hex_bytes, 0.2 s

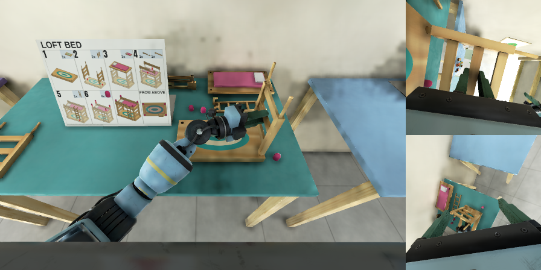R 366 95 222, 12 88 46, 53 34 -78, 110. L 182 369 348, 95 0 30, 0 -100 0, 21. Base. Head 0 53. Camera 505, 0 80 60, 100 0 0

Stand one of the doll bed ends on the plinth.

8008008008008008000008007878017F8801819FF0800800800800800
